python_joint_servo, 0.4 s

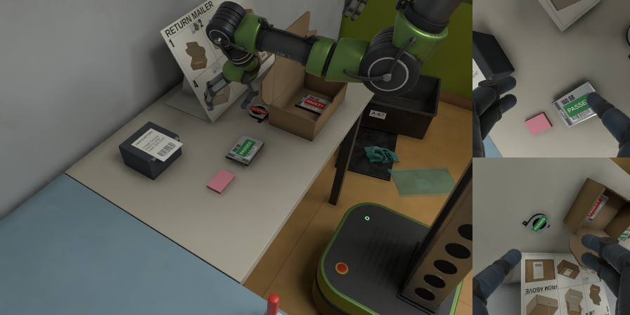R joints 13 -15 123 -5 -78 -123, 430 -247 212, 19 43 -88, -48 82 30, 68, tips 0 -43 145, 12 42 147, -12 42 147. L joints 8 10 87 21 -108 44, 547 263 140, 30 15 -94, -60 -74 -31, 79, tips 0 49 145, 12 -47 147, -12 -47 147. Torso joints 811. Base. Camera 74 902 758, 40 -57 -72, -83 -55 -3
right.servo_j([0.235, -0.258, 2.141, -0.087, -1.366, -2.147])
right.gripper.move(0.068)
right.move_thumb(0.000, -0.043, 0.145)
right.move_index(0.012, 0.042, 0.147)
right.move_middle(-0.012, 0.042, 0.147)
left.servo_j([0.136, 0.167, 1.524, 0.361, -1.886, 0.764])
left.gripper.move(0.079)
left.move_thumb(0.000, 0.049, 0.145)
left.move_index(0.012, -0.047, 0.147)
left.move_middle(-0.012, -0.047, 0.147)
torso.move(0.811)
base.move(0.000, 0.000, 0.000)

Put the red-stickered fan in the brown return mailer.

right.servo_j([0.237, -0.262, 2.145, -0.086, -1.365, -2.148])
left.servo_j([-0.033, 0.288, 1.217, 0.640, -1.625, 1.337])
left.gripper.move(0.080)
